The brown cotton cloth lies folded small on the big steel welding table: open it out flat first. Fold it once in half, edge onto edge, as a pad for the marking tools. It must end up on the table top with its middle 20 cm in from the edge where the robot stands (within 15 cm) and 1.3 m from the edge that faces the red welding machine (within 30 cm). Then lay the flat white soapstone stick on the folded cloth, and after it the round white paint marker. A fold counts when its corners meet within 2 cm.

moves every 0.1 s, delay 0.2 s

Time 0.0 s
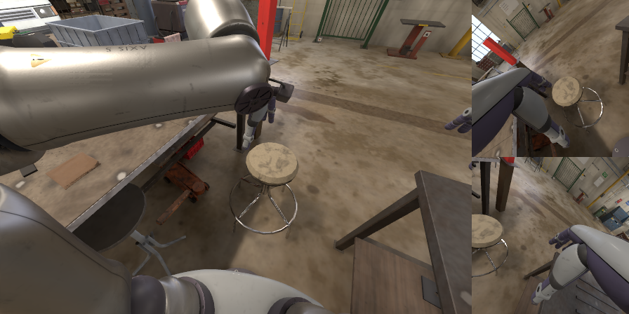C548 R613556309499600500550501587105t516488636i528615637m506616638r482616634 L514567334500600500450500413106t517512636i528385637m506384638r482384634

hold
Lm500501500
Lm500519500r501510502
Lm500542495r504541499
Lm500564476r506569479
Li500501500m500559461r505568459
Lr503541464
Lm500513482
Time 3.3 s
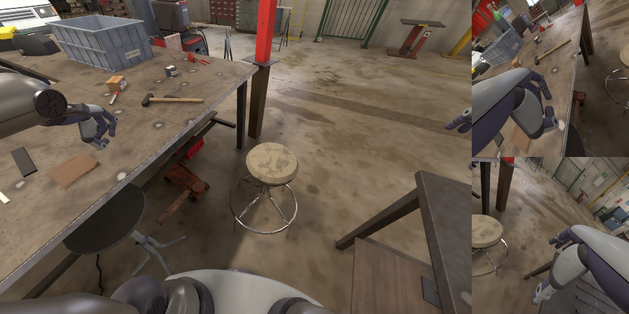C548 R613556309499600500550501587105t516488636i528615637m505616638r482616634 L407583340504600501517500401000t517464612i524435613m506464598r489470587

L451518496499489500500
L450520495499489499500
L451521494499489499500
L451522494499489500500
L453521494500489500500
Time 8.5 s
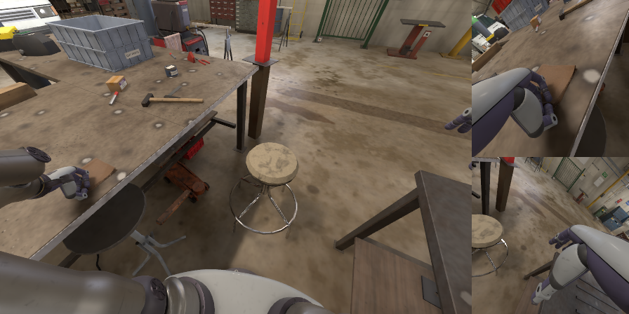C548 R613556309499600500550501587105t516488636i528615637m506616638r482616634 L373626326509599505545500411000t517459612i524440614m506464598r489469588

L500501502t500497500i499505499
L500501502t500498500i500502499
L500502502t501499499i500502498m500500499r500500498
Lt501497498i500504497m500502495r500502495
Lm500502495
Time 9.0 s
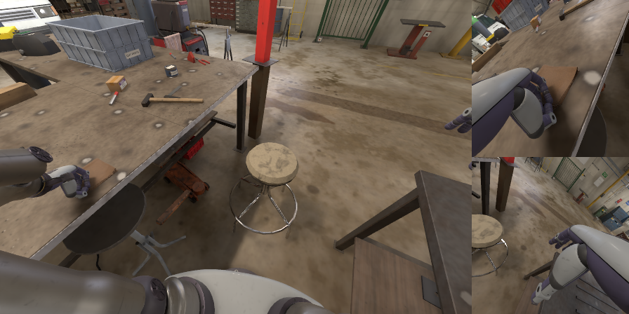C548 R613556309499600500550501587105t516488636i528615637m505616638r482616634 L373626327509599505545500411000t517457613i523445615m505464598r489469588

Lm500502495r500501495
L499500501m500502495r500501495
L496493502m500502495r500501495
L493485503m500502495r500501495
L489477504500498500500m500501495r500501495
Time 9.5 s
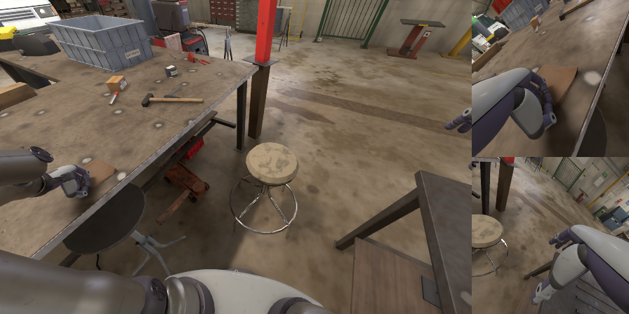C548 R613556309499600500550501587105t516488636i528615637m505616638r482616634 L373626327509599505545500411000t517458612i523445614m505466592r489471581

L485472506499496500500m500501495r500500496
L483472508498493499500r500500496
L481476508498489499500m500500497r500499497
L482480507498488500500
L485485506498490500500
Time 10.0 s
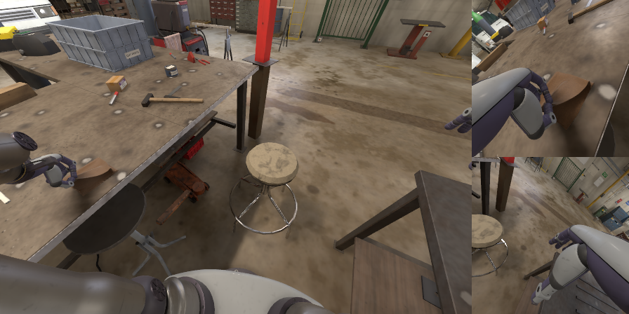C548 R613556309499600500550501587105t516488636i528615637m505616638r482616634 L367614330510599504550499414000t517458613i523446614m506468584r489472574

L491492504499494500500
hold
hold
L500500500
L498499501500499500500
